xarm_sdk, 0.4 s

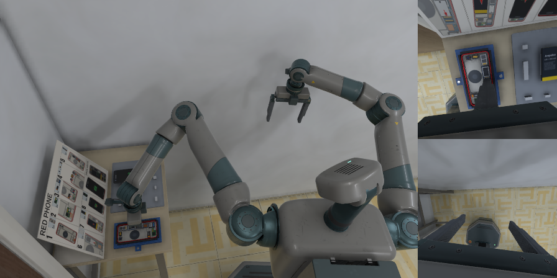R 618 21 289, 0 0 -100, 0 -100 0, 128. L 215 627 32, 0 0 -100, 98 19 0, 0. Base. Camera -321 378 1225, 65 -2 -76, 2 -100 4
right.set_servo_cartesian([617.7, 20.7, 288.7, -180.0, 0.1, 0.0])
right.set_gripper_position(850)
left.set_servo_cartesian([214.7, 627.0, 31.9, 179.8, -0.2, 100.8])
left.set_gripper_position(0)
base.move(0.0, 0.0, 0.0)

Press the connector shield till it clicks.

right.set_servo_cartesian([618.4, 23.5, 289.0, -180.0, 0.1, 0.0])
left.set_servo_cartesian([223.0, 629.9, 45.9, 180.1, 0.2, 100.8])
left.set_gripper_position(266)
base.move(0.0, 0.1, 0.0)
